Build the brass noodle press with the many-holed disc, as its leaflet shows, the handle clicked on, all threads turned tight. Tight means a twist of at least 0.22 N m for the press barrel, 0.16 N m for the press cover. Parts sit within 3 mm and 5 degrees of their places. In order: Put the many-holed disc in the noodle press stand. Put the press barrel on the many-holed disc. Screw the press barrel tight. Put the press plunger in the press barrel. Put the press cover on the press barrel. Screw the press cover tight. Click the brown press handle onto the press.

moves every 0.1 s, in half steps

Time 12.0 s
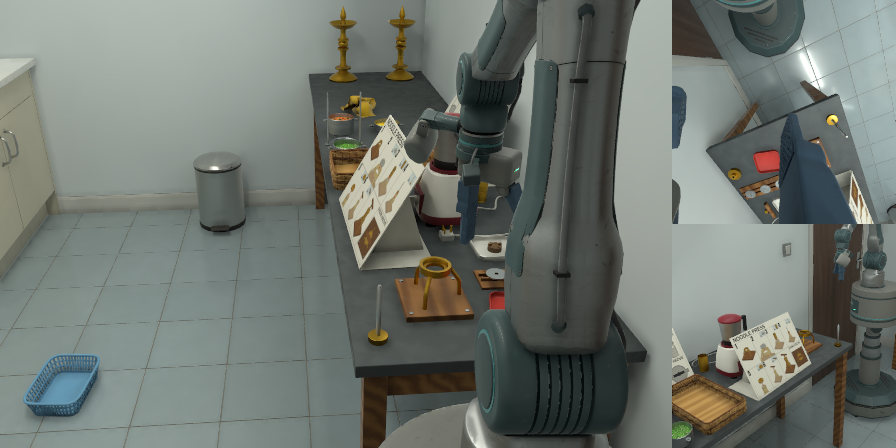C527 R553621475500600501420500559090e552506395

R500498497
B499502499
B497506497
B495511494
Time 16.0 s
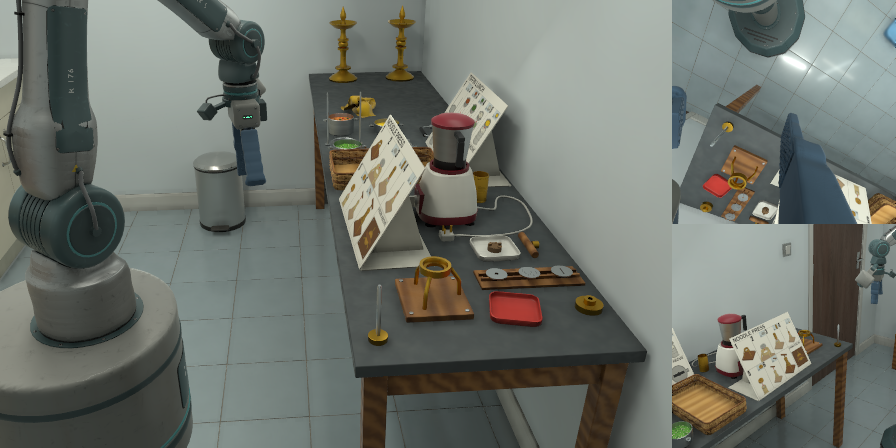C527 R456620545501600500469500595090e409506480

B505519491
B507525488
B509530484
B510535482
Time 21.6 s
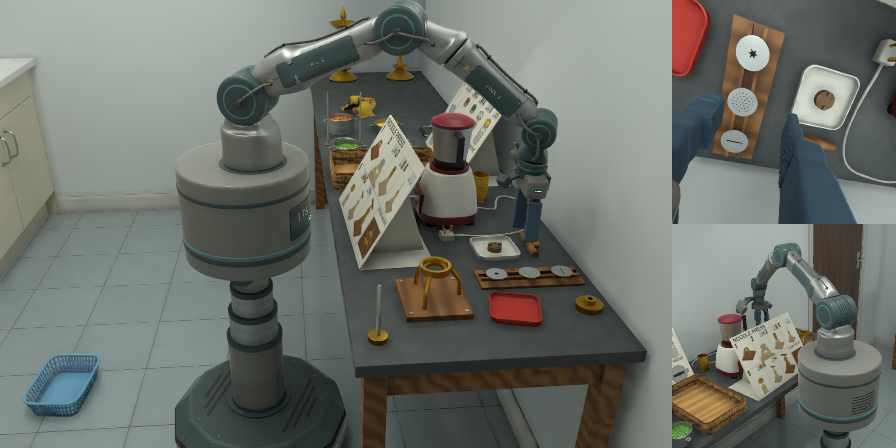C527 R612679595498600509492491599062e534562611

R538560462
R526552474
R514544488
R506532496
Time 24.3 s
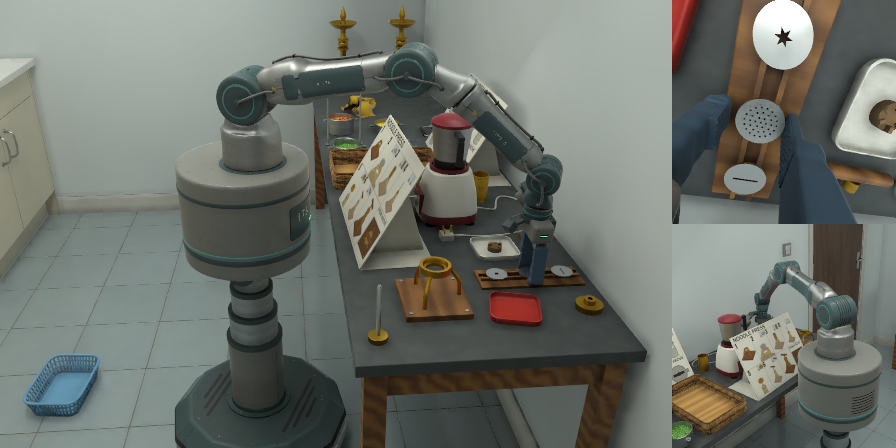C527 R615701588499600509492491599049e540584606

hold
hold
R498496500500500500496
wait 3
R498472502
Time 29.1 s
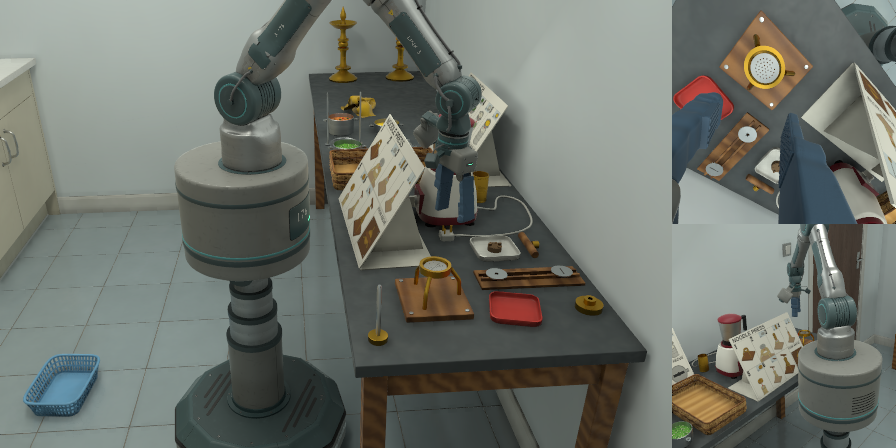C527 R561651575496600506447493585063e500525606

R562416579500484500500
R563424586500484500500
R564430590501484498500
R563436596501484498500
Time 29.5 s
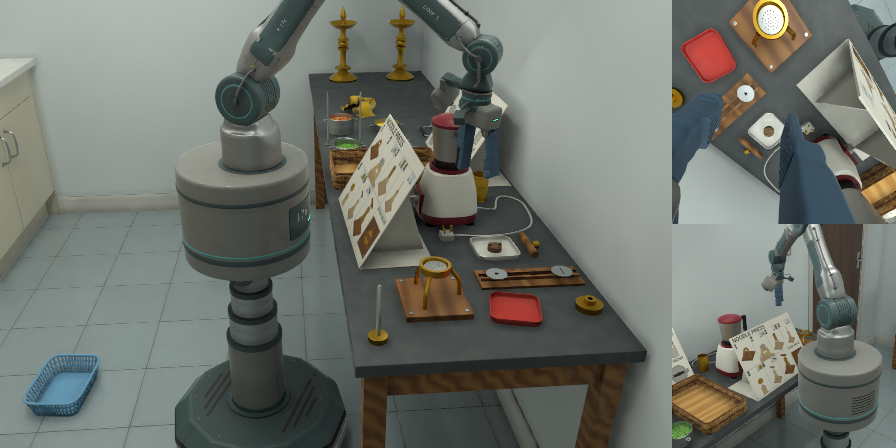C527 R575634593496600504438494578064e500522617

R561440600500484497500
R558446605500484497500
R553452609501486498500
R549460613500486500500
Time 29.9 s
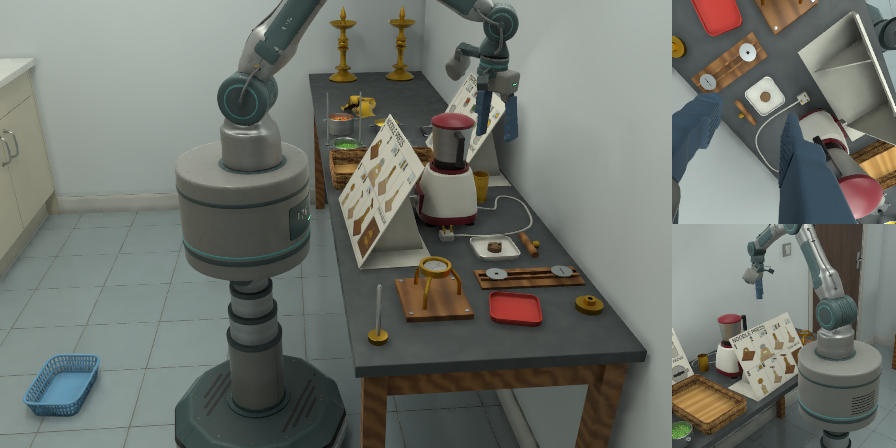C527 R588622615497600503429495570064e503523627

R545466616499484499500
R538474621500484497500
R529482624501484499500
R522494625501484499500
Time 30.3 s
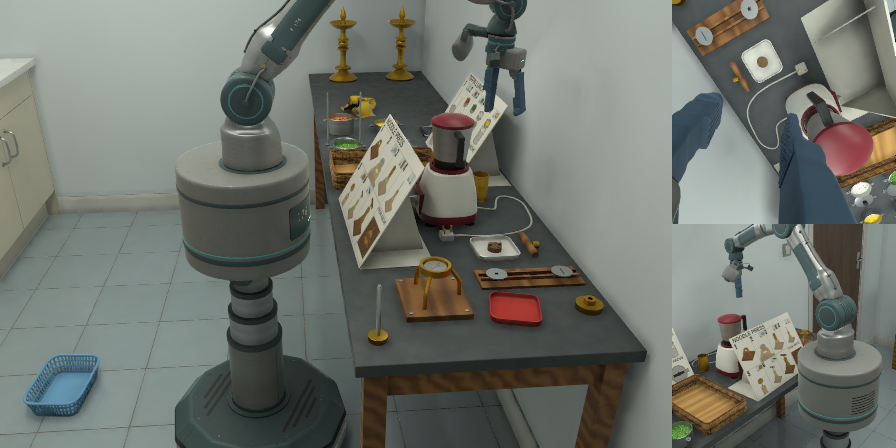C527 R596617642497600501421496561064e508526638

R518506625500484497500
R510518624500484497500
R506532621502484499500
R502548614502486499500
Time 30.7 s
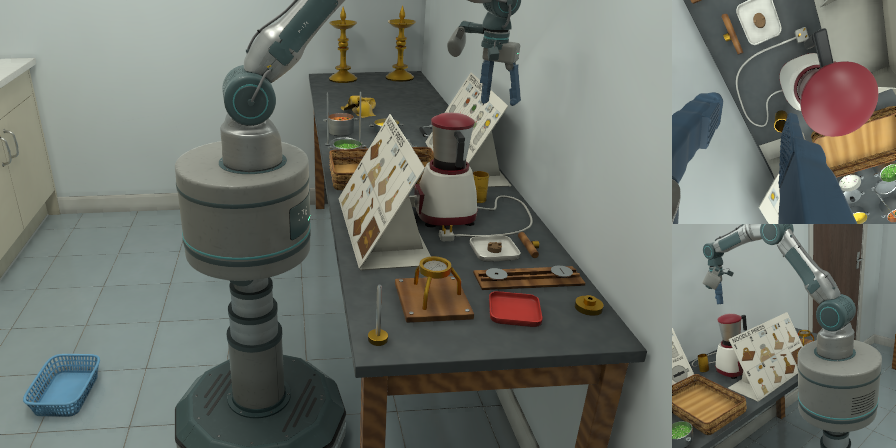C527 R600621670497600500414498551064e512531650

R499564607501486497500
R498580594502484496500
R496596580503484496500
R495608561501484497500
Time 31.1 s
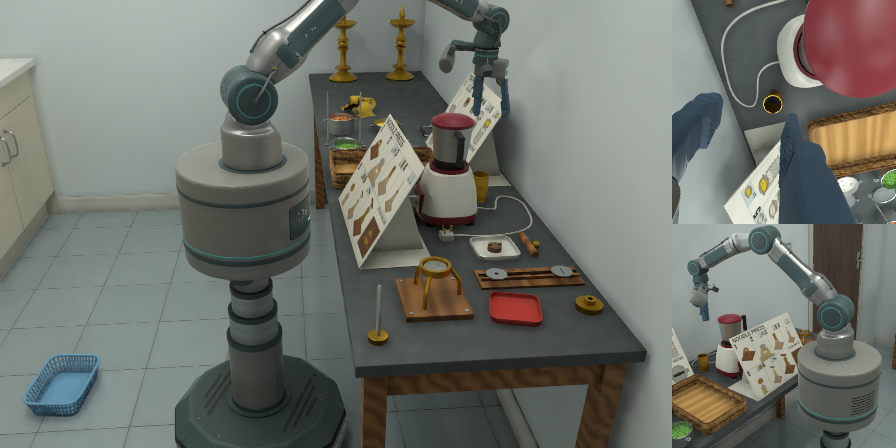C527 R600635689498600500409499542064e518539661

R493614547501486497500
R496610530502486499500
R496602517502488499500
R496586506501490497500
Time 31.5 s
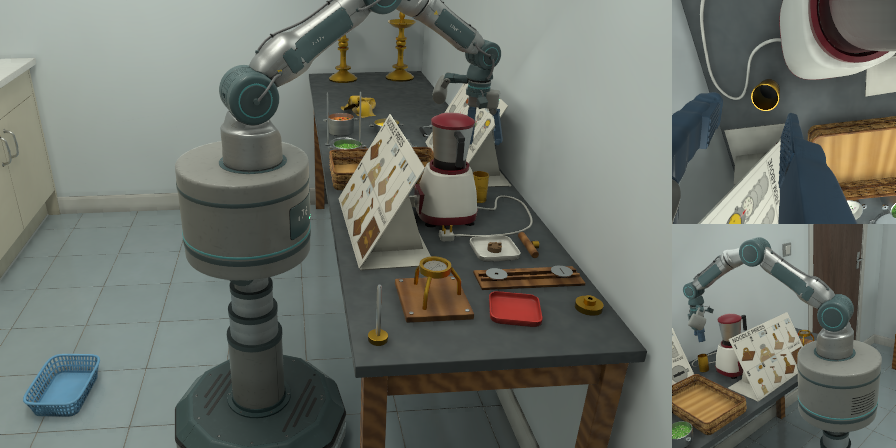C527 R600662699499600500405499531064e524551668

R496570501501492497500
R497552499501494497500
R498540499
R498520499
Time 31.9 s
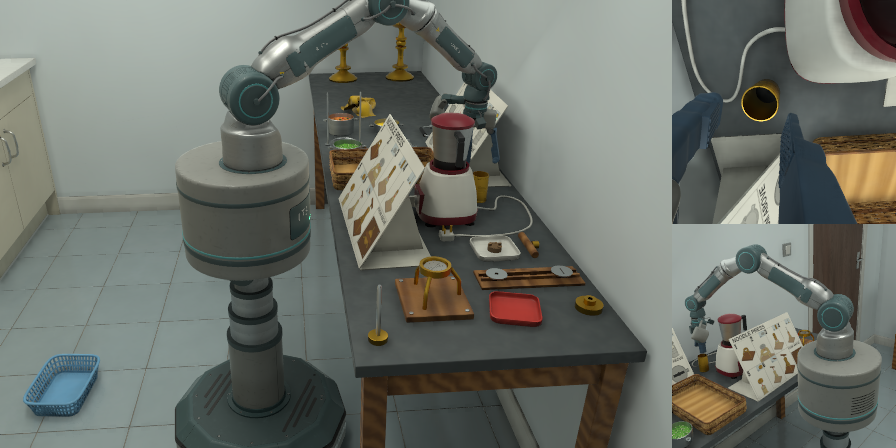C527 R600674700500600500404500527064e528557670

R498504499
hold
hold
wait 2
R497496497
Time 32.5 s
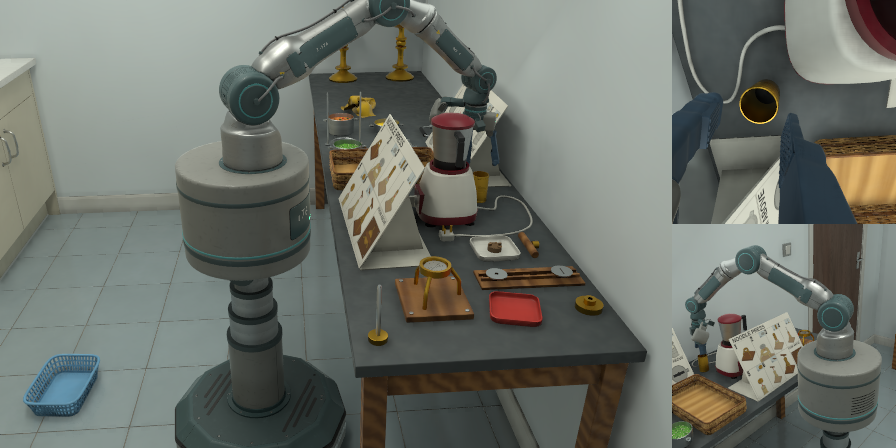C527 R600676700500600500404500527064e528558670

hold
hold
hold
R502518493
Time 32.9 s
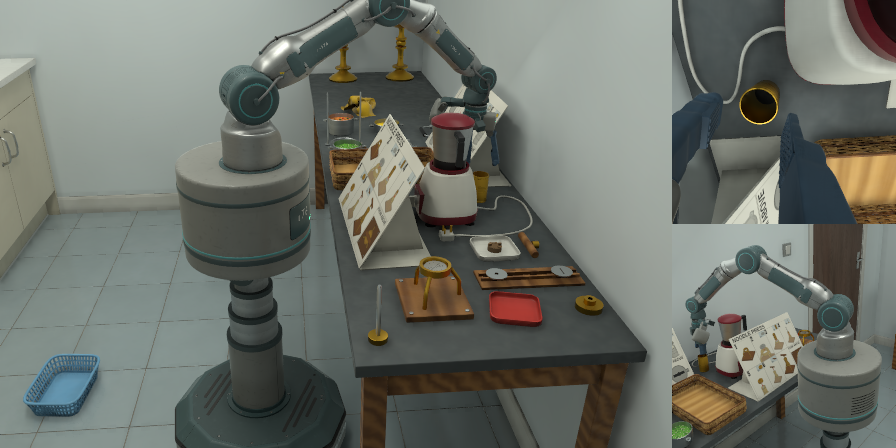C527 R600677700500600500404500527064e528557670

R507538490
R506550492
R501550498
R499544498
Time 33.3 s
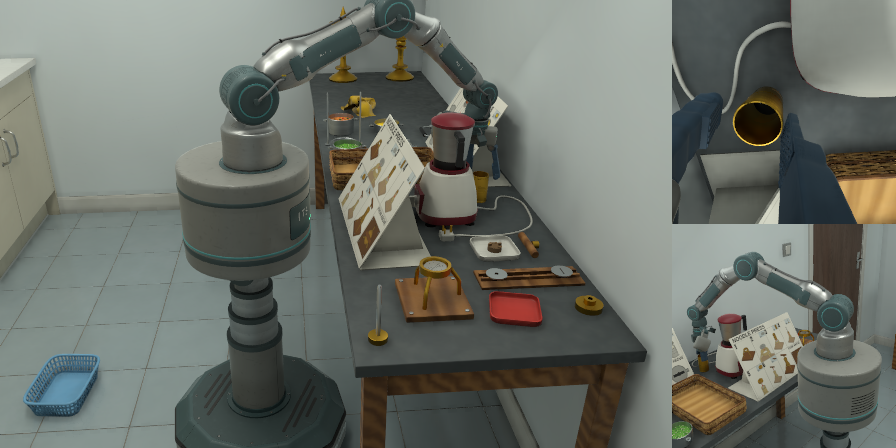C527 R602688698500600500404500527064e532564670

R499534498
R501524498
R499516498
R499506498
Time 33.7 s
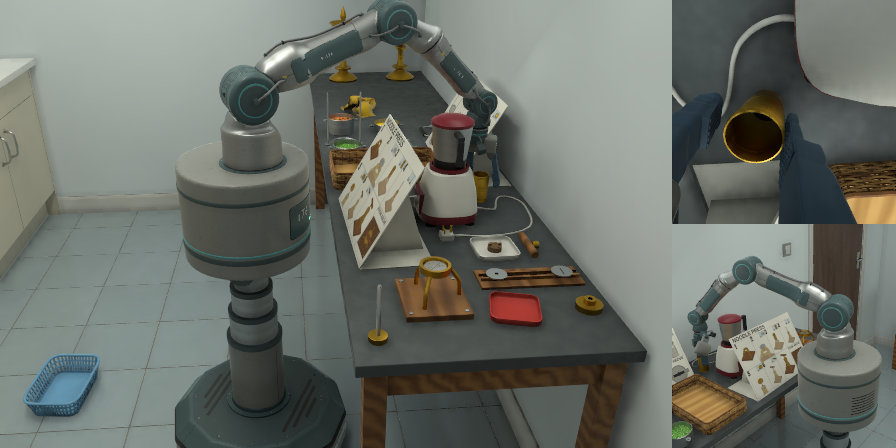C527 R602693698500600500404500527064e533569671

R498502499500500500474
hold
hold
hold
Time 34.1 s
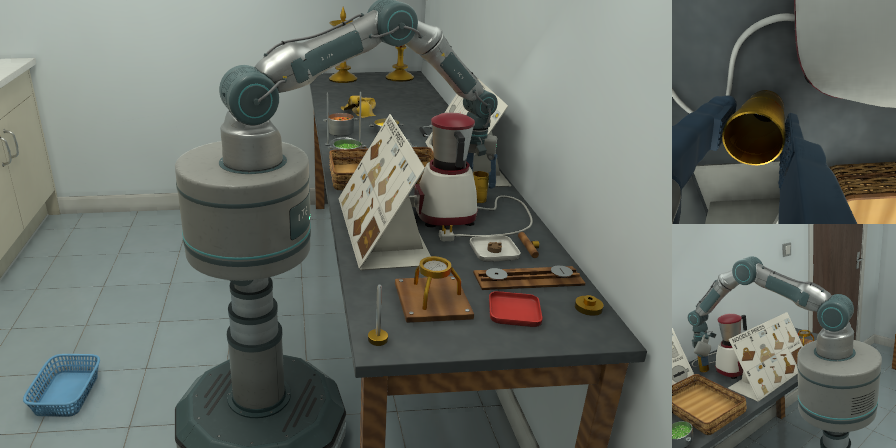C527 R602694698500600500404500527051e533569671

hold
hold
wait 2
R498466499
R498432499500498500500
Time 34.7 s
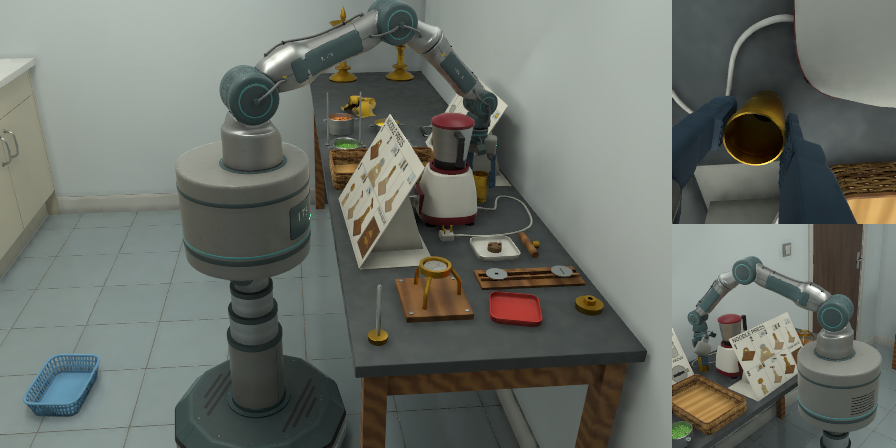C527 R602692698500600500404500527051e533568671

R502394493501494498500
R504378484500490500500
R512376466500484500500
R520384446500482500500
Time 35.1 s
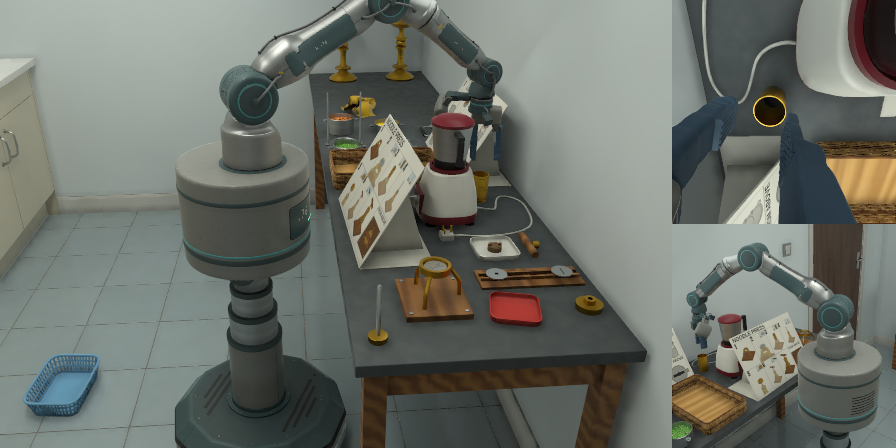C527 R603668695501600500402501519042e527553666

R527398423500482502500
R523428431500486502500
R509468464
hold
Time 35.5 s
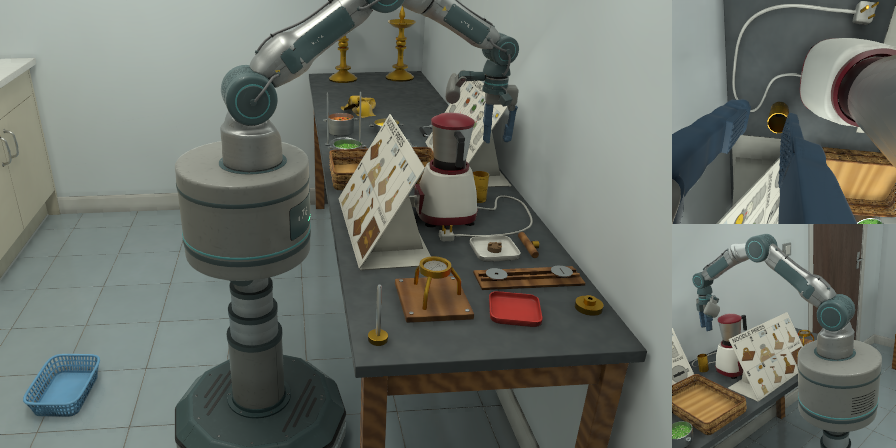C527 R608652682500600501400500509038e525547658

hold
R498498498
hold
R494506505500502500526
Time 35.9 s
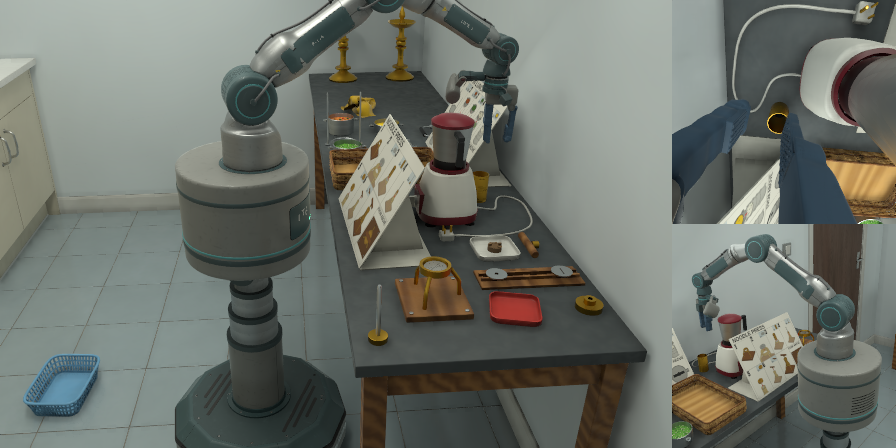C527 R608653682500600501400500510038e525547658

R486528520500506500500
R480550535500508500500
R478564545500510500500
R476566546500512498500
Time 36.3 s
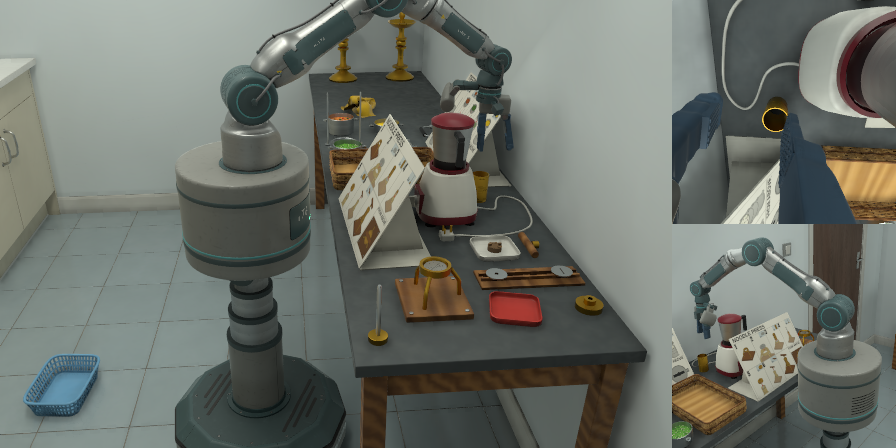C527 R605663689500600500401500515064e527551663

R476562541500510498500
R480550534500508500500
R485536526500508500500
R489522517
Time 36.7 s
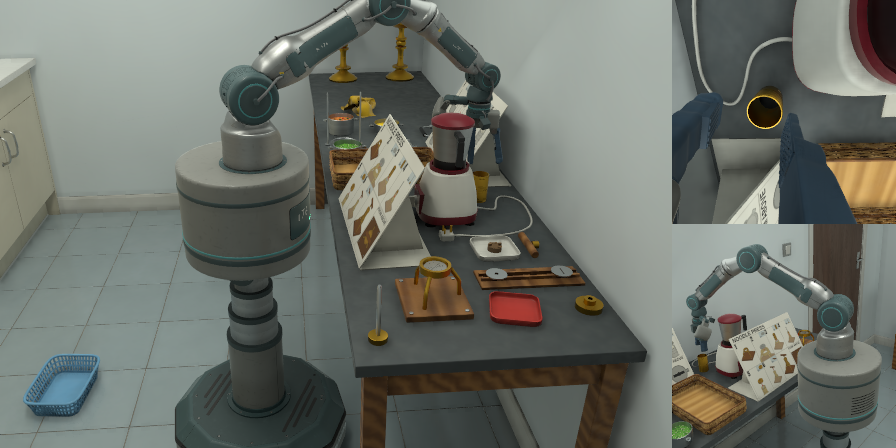C527 R601675697500600499403500522064e528557668

R494508508
R496500501502500500500
hold
hold
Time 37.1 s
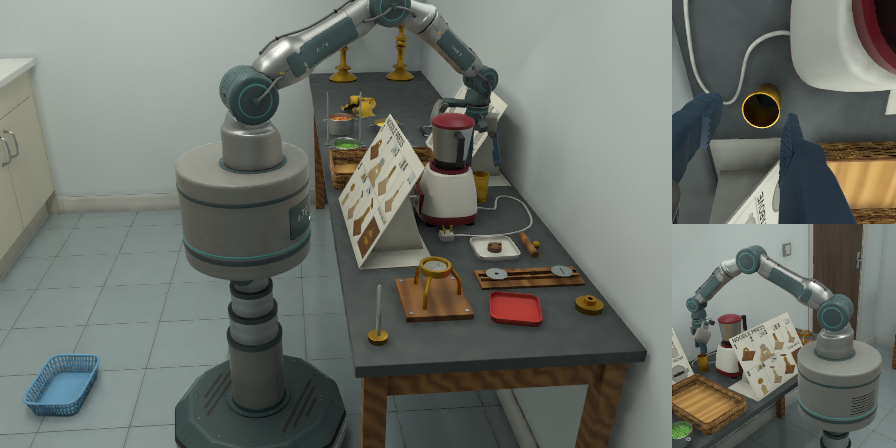C527 R601676698500600500403500523064e528558669

R500518500
R500542500
R500554500
R502548500
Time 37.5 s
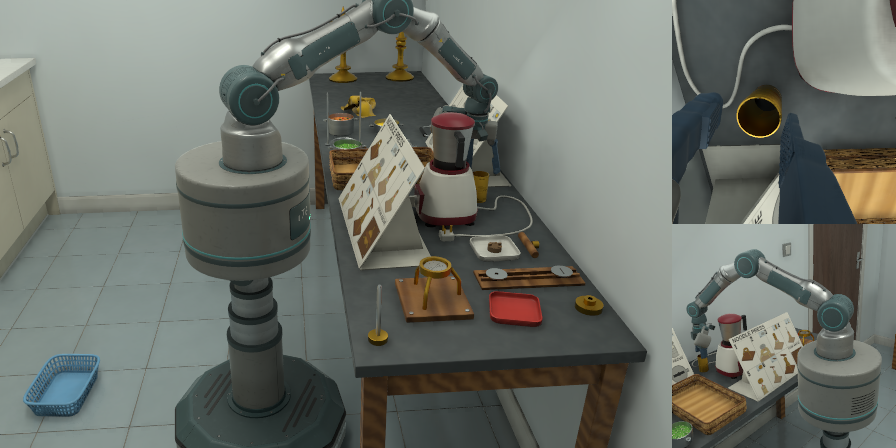C527 R601684699500600500403500523064e531563670

R500542498
R499534496
R501524498
R501514498
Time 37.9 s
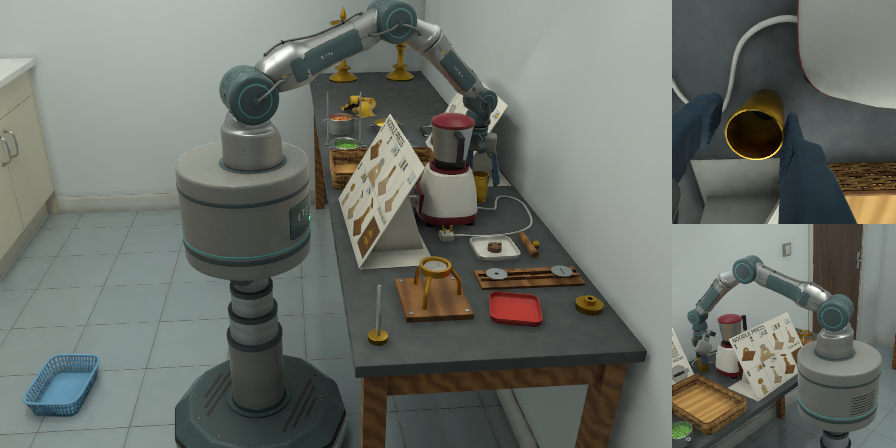C527 R602693698500600500403500523064e533569671

R500506498
R498500499
hold
R498496499500500500474
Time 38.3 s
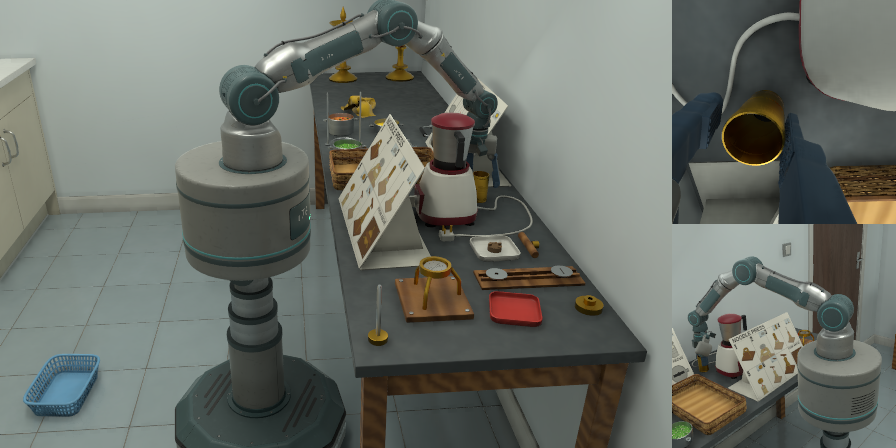C527 R602694698500600500403500523064e534569671

hold
hold
hold
hold
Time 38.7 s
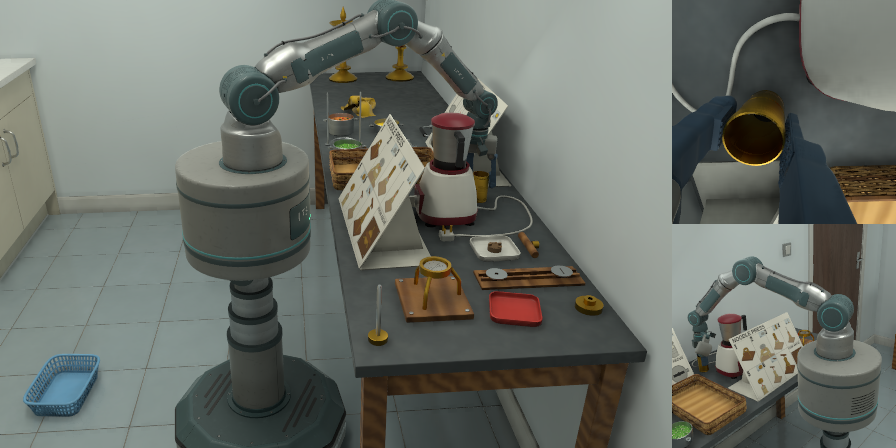C527 R602694698500600500403500523051e534569671

hold
R498466499
R498432499
R500396494500494498500
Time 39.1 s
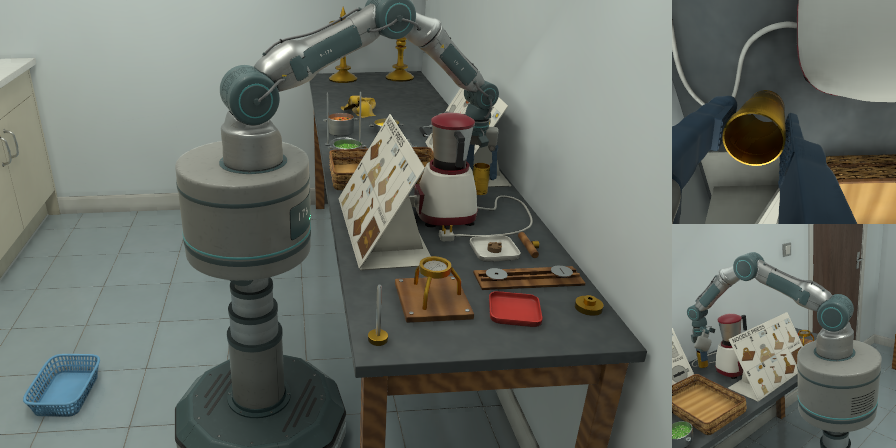C527 R602685698500600500403500522051e532565670

R502378485500488500500
R510372465500486500500
R520380445500484500500
R527396422500484500500
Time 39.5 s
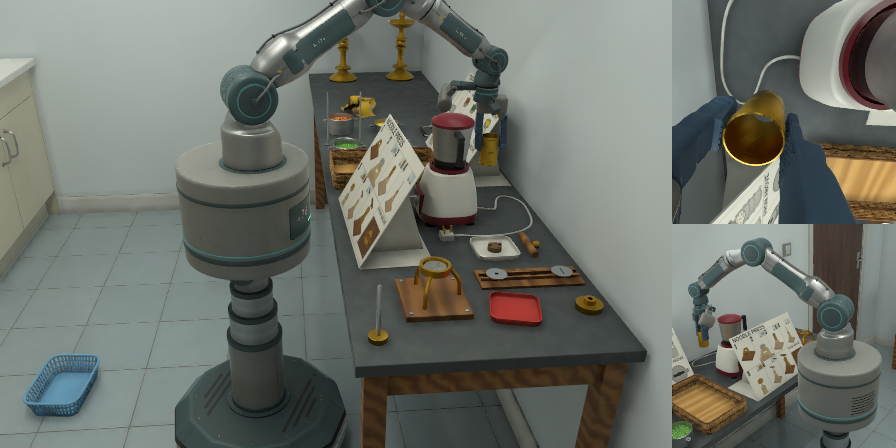C527 R605659689500600501401500511051e526551664

R534410409500484500500
R537426396500482500500
R537440387500482500500
R537454380498484500500
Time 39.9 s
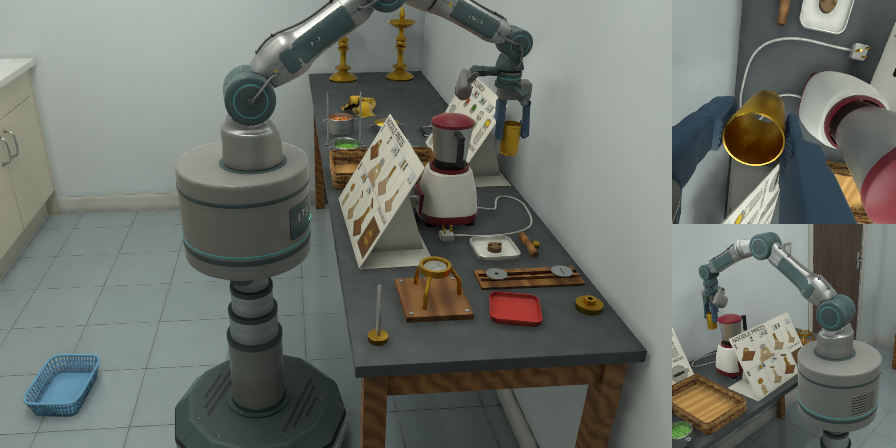C527 R613646669500600501400500499051e526546651

R533462376498484498500
R529472375498484498500
R521478371500484498500
R514486369500482500500
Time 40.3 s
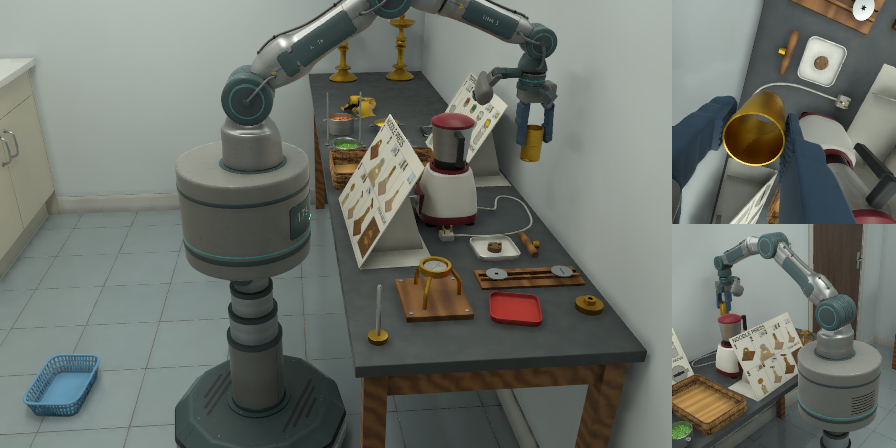C527 R620639638500600501401500485051e528547638

R502492367498482500500
R488500371498484498500
R474504373498484498500
R457508375498484500500
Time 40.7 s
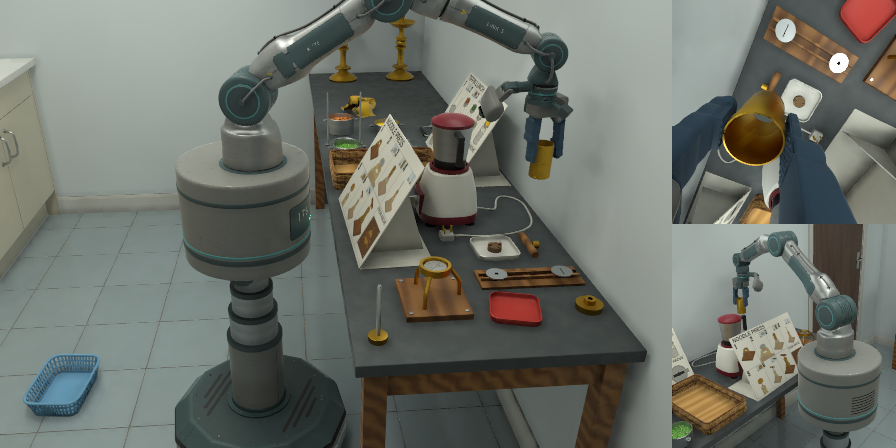C527 R617640610500600501404500472051e528547625

R443514381498484499500
R428516391500484500500
R418520399500484500500
R408522408498484499500
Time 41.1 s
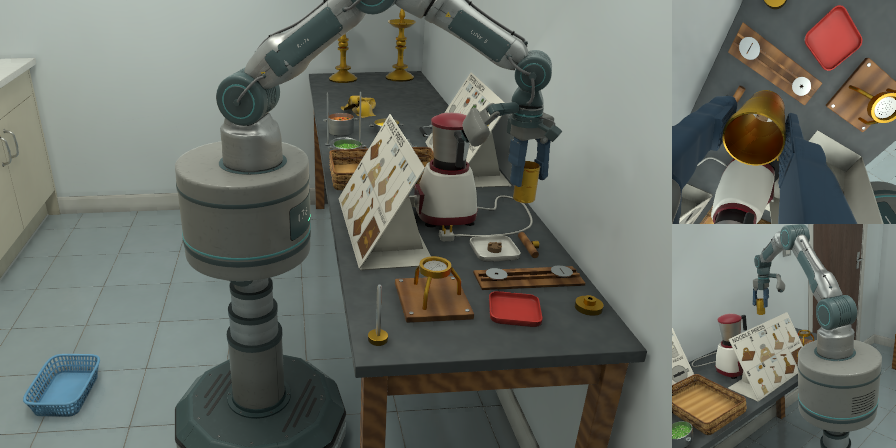C527 R601645586500600501408501460051e520541613

R401524416498482499500
R396526424499482502500
R393528428499484502500
R392530435499484502500
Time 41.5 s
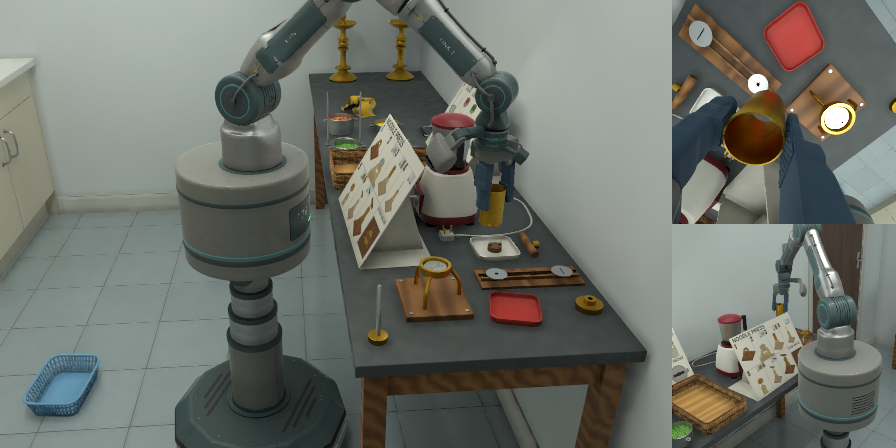C527 R578652569500600501414501448051e510534604

R392530439500484500500
R399530446500484500500
R409530453497486501500
R423528464499488502500
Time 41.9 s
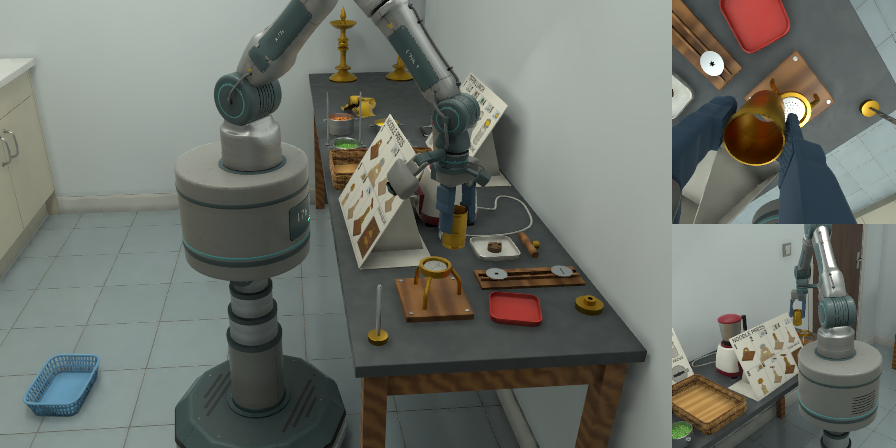C527 R557660557501600501421501438051e501530597

R439526474499490502500
R461526484499494502500
R479524491
R491512498500498500500
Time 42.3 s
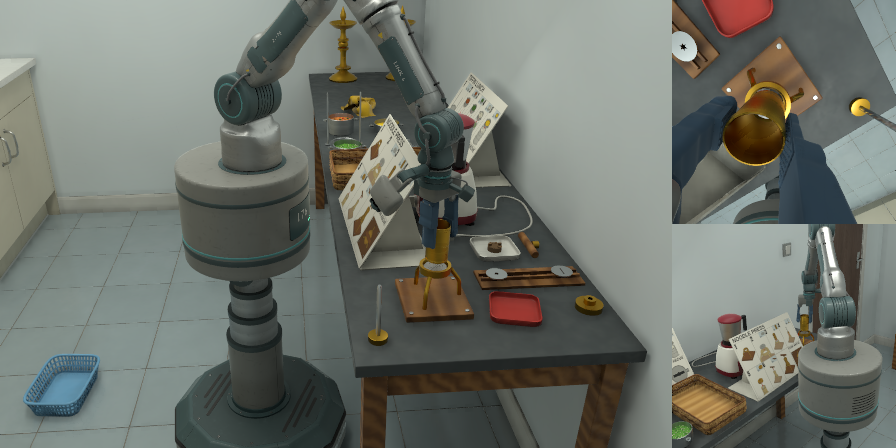C527 R550666554500600500424500435051e500531593

hold
R497496503
hold
hold
hold
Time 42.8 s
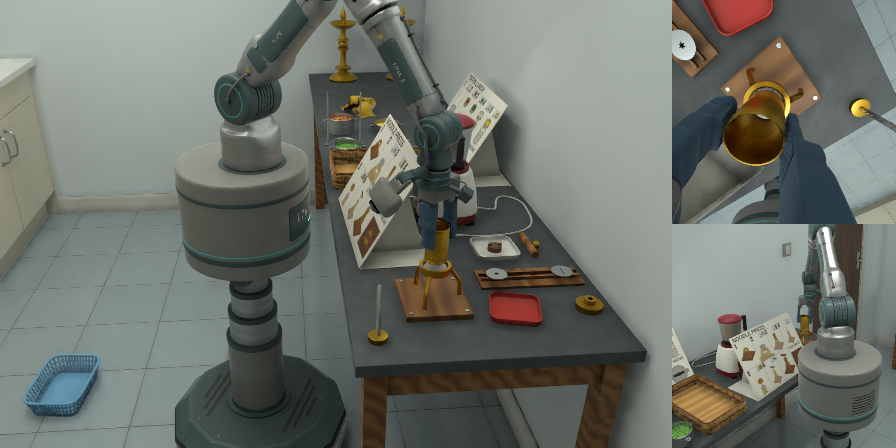C527 R550666554500600500424500435051e500531593

R500496506
hold
hold
hold
R500502503
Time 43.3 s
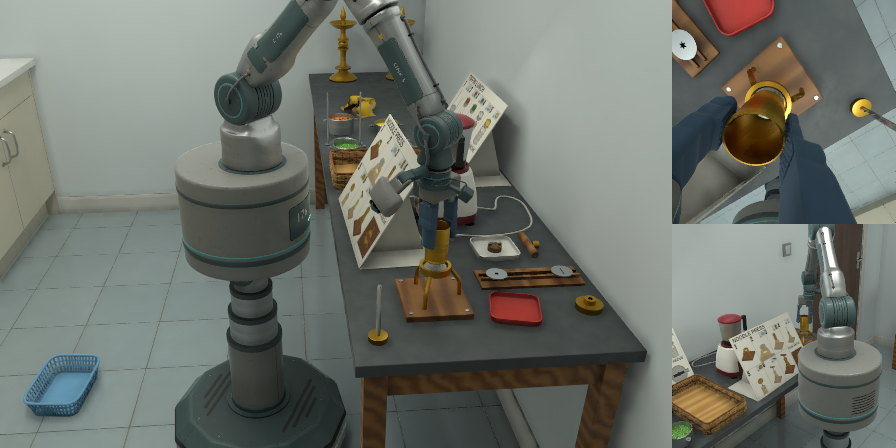C527 R550666554500600500424500435051e500531593

R499510504
R497512503
R499510502
R499508502
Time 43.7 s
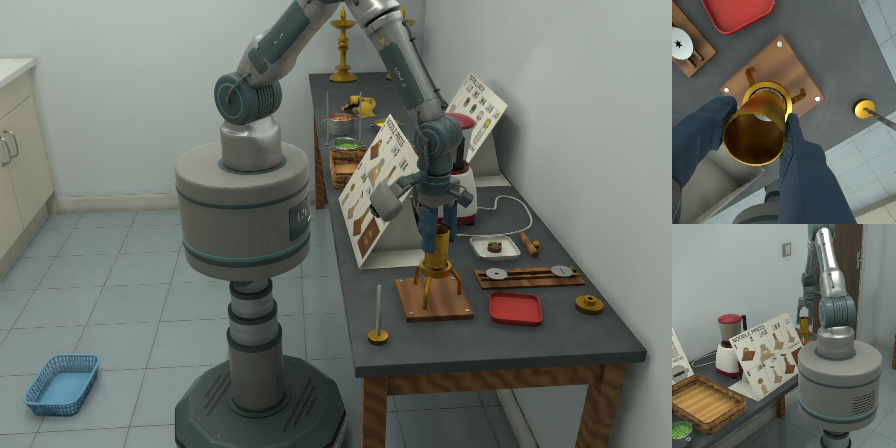C527 R550669554500600501424500435051e501533592

R500506503
hold
hold
R496502507501526498500
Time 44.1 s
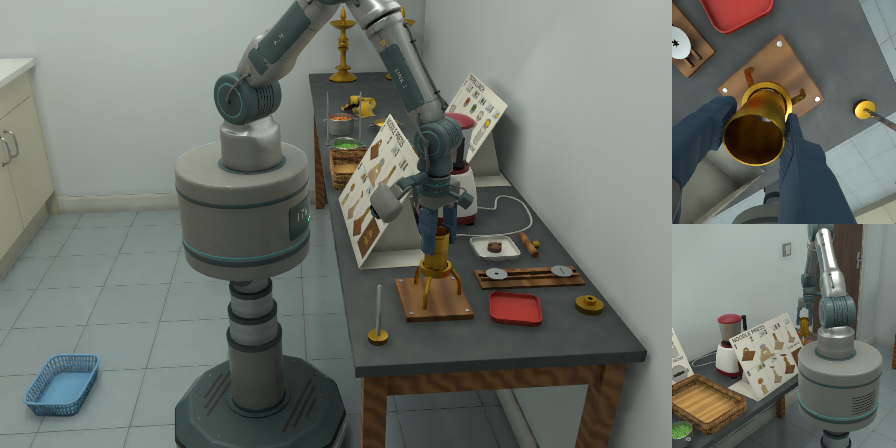C527 R550670554500600500424500435051e502533592

R492502512501554498500
R493502517501578498500
R495502522500596500500
R498500523500604500500
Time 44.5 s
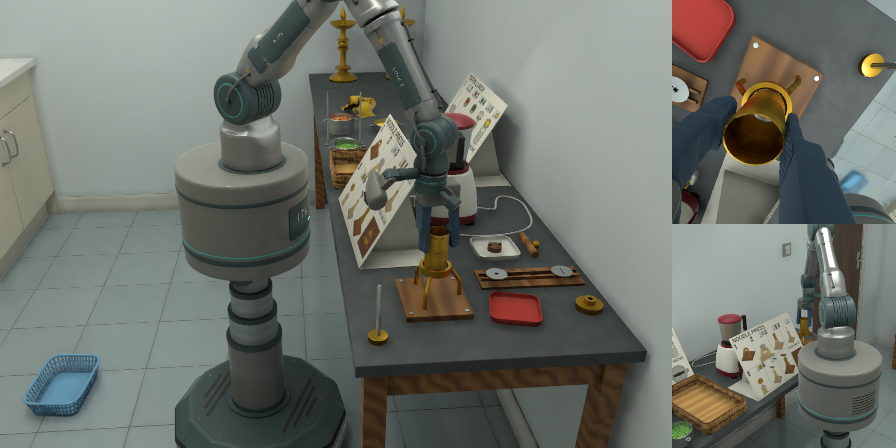C527 R549670557500600500401500484051e501532593

R503500523500604500500
R507500522500602500500
R509500520500602500500
R515500517500604500500
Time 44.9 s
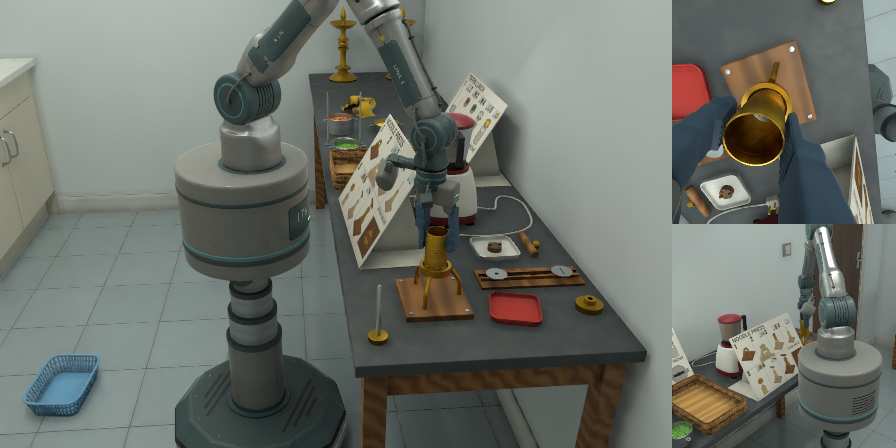C527 R550670562500600500419500558051e502531596

R517500517500604500500
R519500512501602499500
R521500508501602498500
R523500502500604500500
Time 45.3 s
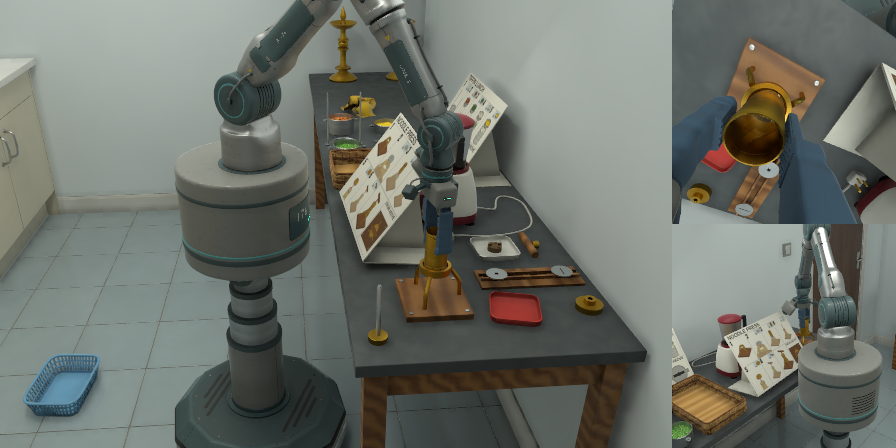C527 R553670564500600500483500599051e504532597

R522500500498604500500
R522500493498602500500
R520500489498602500500
R517500485498602501500
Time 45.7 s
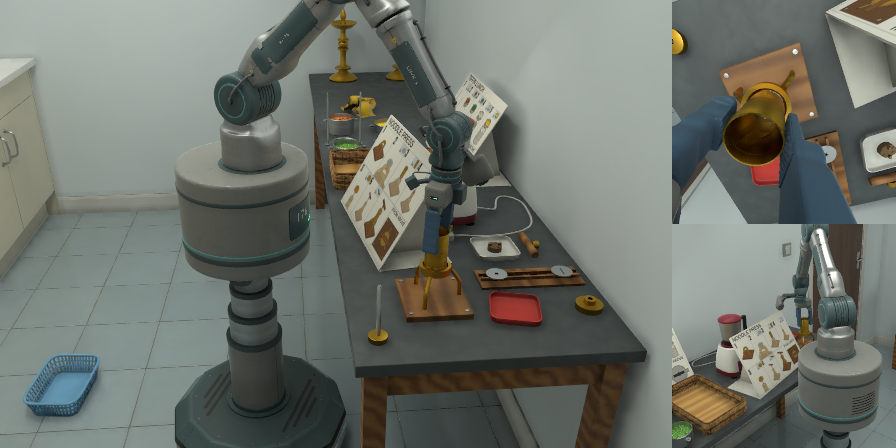C527 R558670564500600500558499582051e506534596

R514500482498602501500
R511500480499602501500
R506500478499602502500
R502500477499604502500
